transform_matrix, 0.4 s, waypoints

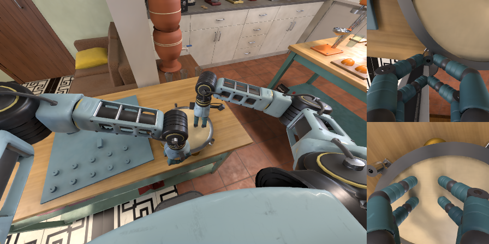R 432 -204 58, 0 0 -100, -92 40 0, 29, tips 19 -23 131, 19 22 131, -19 24 131, -19 -23 131. L 291 -53 64, 0 0 -100, 12 -99 0, 9, tips 19 13 130, 19 -12 131, -19 -6 128, -19 5 128. Base. Head -18 54. Camera 121 -22 548, 55 -18 -81, -30 -95 0
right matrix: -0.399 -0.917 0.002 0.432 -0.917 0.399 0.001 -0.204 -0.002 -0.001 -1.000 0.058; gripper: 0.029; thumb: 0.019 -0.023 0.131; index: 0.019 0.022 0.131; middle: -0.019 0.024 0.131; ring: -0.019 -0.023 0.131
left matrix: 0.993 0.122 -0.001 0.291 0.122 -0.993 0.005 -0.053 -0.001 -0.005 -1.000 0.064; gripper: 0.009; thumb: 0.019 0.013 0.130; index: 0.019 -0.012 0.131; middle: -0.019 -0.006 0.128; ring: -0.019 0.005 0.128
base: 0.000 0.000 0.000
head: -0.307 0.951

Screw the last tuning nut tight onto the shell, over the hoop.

right matrix: -0.399 -0.917 -0.001 0.432 -0.917 0.399 0.002 -0.204 -0.002 0.001 -1.000 0.054; gripper: 0.028; thumb: 0.019 -0.023 0.132; middle: -0.019 0.023 0.132; ring: -0.019 -0.023 0.132
left matrix: 0.615 -0.788 0.003 0.298 -0.788 -0.615 0.003 -0.037 -0.001 -0.005 -1.000 0.064; gripper: 0.000; thumb: 0.019 0.002 0.126; index: 0.019 0.007 0.122; middle: -0.019 0.004 0.123; ring: -0.019 -0.005 0.123
